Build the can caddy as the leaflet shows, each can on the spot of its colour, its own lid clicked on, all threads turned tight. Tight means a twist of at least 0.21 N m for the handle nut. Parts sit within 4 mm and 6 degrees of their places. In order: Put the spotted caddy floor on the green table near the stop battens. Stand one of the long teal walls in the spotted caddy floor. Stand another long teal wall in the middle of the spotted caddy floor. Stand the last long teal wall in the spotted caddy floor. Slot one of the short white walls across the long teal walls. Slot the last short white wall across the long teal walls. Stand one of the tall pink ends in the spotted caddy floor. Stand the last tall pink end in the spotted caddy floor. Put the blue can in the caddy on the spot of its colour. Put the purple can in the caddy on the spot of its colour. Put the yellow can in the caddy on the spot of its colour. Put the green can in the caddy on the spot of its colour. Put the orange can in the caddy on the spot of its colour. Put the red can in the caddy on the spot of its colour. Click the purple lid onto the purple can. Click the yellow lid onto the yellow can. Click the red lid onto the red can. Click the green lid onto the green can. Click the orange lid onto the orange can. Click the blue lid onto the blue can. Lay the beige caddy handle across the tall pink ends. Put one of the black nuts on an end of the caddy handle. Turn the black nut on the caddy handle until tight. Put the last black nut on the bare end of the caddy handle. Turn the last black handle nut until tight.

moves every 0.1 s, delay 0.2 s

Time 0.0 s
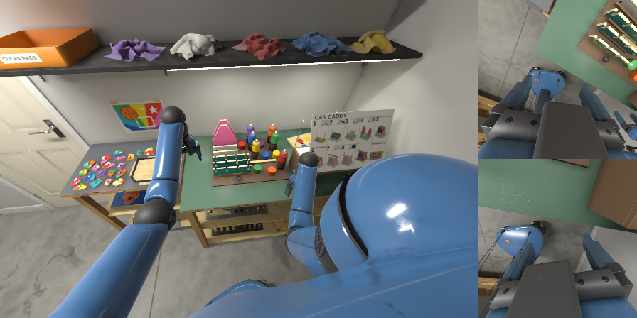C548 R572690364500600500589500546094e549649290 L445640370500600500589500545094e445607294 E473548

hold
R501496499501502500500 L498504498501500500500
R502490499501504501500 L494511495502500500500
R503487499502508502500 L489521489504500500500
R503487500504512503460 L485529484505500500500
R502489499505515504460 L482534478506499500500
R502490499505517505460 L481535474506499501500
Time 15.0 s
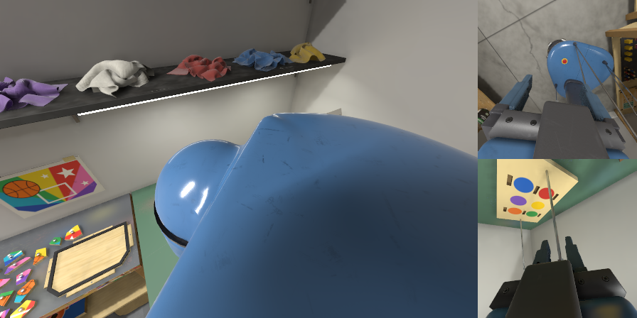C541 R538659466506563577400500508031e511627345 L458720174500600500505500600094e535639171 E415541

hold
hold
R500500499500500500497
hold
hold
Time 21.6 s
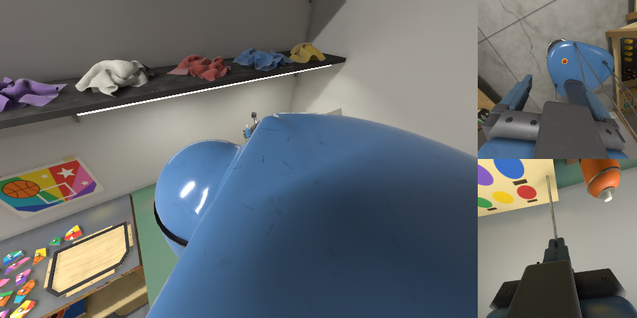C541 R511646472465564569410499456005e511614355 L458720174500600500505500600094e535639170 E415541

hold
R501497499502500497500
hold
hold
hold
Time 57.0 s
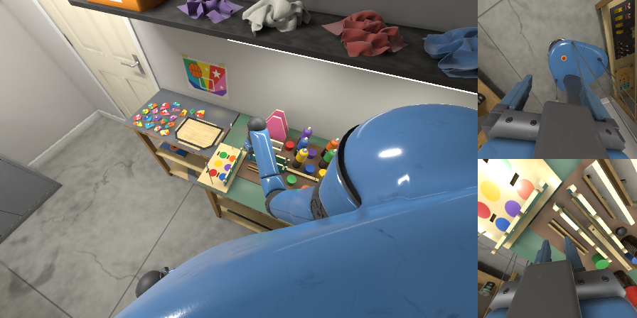C558 R519686370500600500585500552029e535646293 L433714237500600500587500550094e472632170 E472558

R518502503500482500500
R518503502500483500500
R518505502500483500500
R518507502500484499500
R518510502500485499500
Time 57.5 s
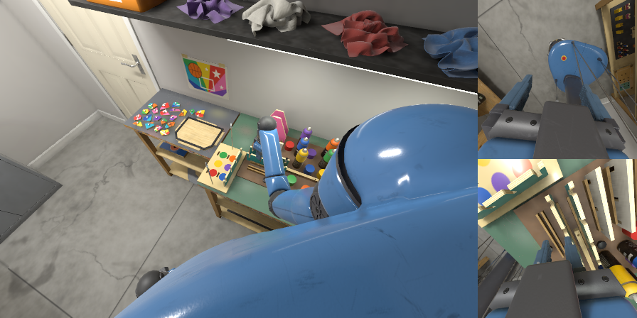C558 R530688371500600500563500577029e538646293 L433714237500600500587500550094e472632170 E472558

R515513502500488500500
R510515501500493500500
R505512500501497500500
hold
R500500500500500500500
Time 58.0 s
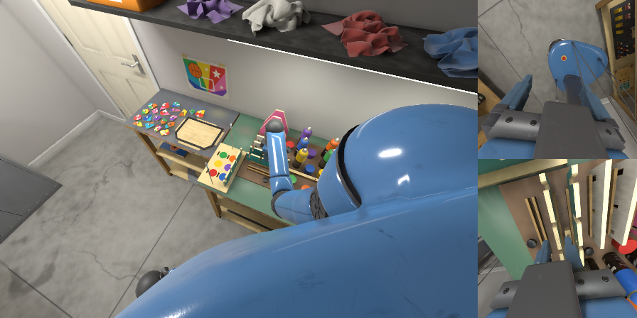C558 R538695372500600500542500591029e540646293 L433714237500600500587500550094e472632170 E472558

hold
hold
R499509499
R498518499
R499520499500499500500
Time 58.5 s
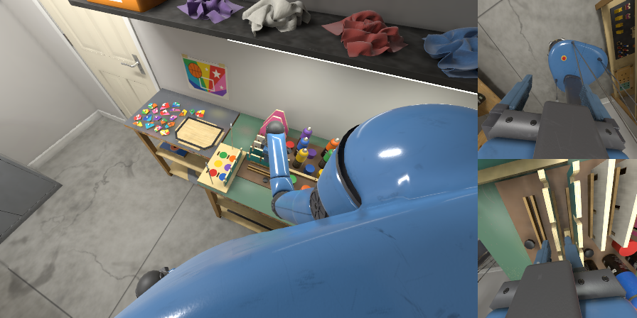C558 R538695372500600500542500591029e540646292 L433714237500600500587500550094e472632170 E472558

R499517499
R500510500
R500503500
hold
R500499500500500500471
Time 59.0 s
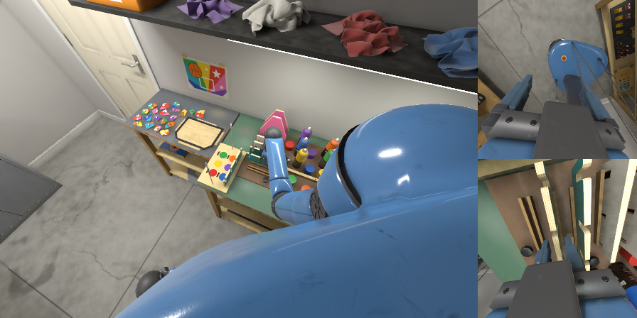C558 R538704372500600500541500591029e540646292 L433714237500600500587500550094e472632170 E472558

hold
R500500500
hold
hold
hold
hold
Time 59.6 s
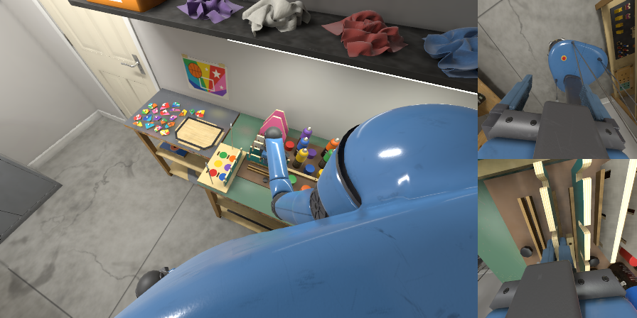C558 R538704372500600500541500591009e540646292 L433714237500600500587500550094e472632170 E472558

hold
R500492500
R500482500
R498471499500501500500
R496464498501504500500
R489463495503509501500
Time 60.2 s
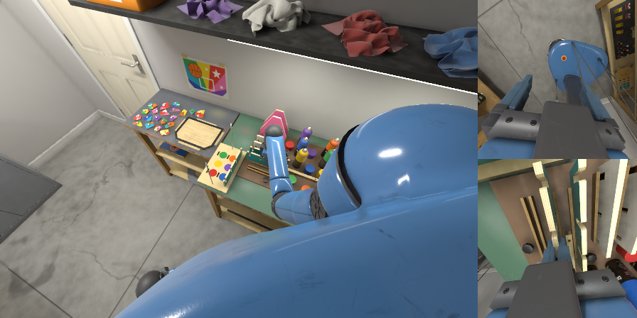C558 R538699371500600500541500591008e540646292 L433714236500600500587500550094e472632170 E472558

R481468491504513502500
R477477489504515502500
R475486489503517503500
R475492489503517504500
R474494490503516505500
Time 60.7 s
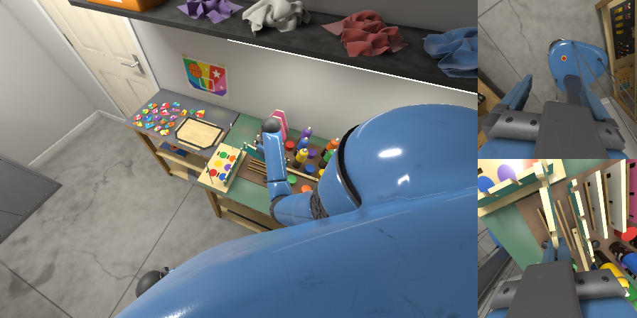C558 R527682367498600507563496577008e538647287 L433714237500600500587500550094e472632170 E472558

R473495490502516505500
R472495492501517505500
R472495494500517506500
R471495496499516506500
R471495499498516505500
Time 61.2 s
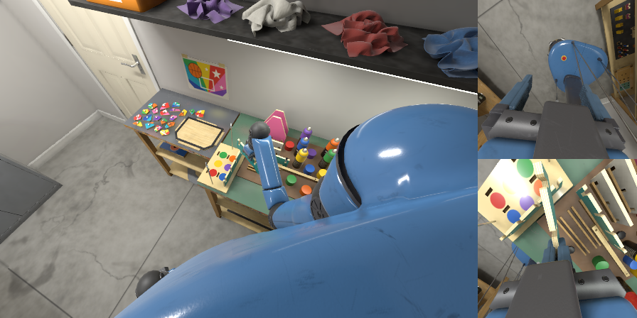C558 R514679363492599512583500556008e537648283 L433714237500600500587500550094e472632170 E472558

R471495502498517505500
R471494505498517505500
R472494507498516505500
R473495509498516505500
R473496511498517505500
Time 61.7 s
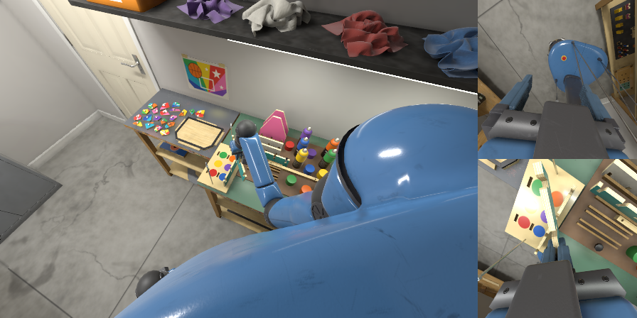C558 R496676364486598512597511523008e532647288 L433714236500600500587500550094e472632170 E472558

R474499512497517504500
R476505511496517503500
R479513510495517502500
R484519508495516501500
R489524506496516500500
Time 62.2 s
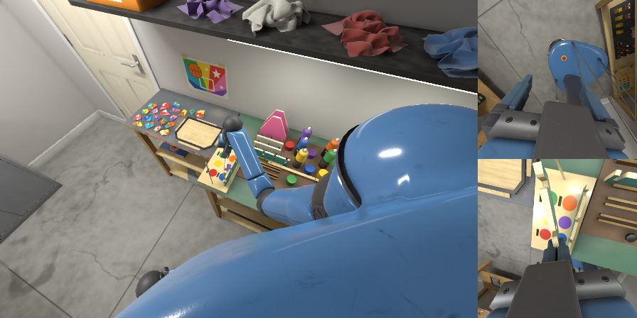C558 R483677370484598511598517493008e527644294 L433714237500600500587500550094e472632170 E472558

R492528503496516500500
R495532502496514500500
R497534501497511499500
R499528500498507499500
R500519500
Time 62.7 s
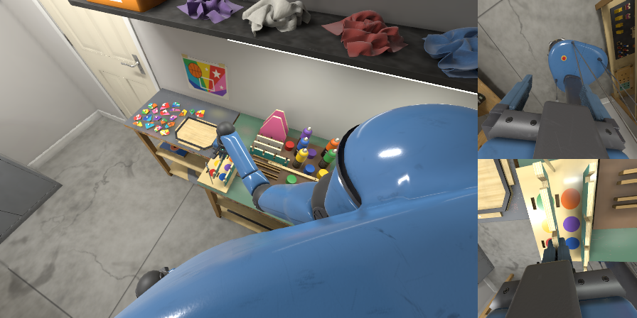C558 R478695372487599506591514462008e523642299 L433714237500600500587500550094e472632170 E472558

R500509500
hold
hold
hold
hold
R501501500
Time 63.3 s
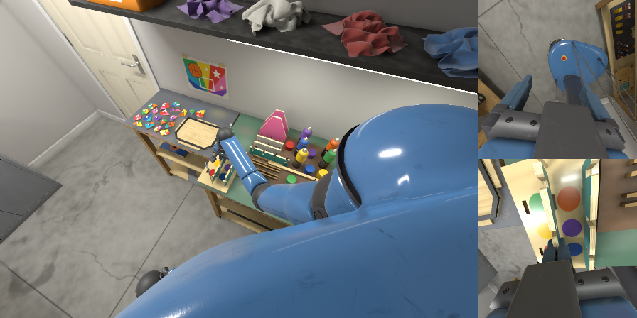C558 R478701372487599506590514460008e523642299 L433714237500600500587500550094e472632170 E472558

R501503500
R500504500
R500505500
R500504500
R501503501
R501503502
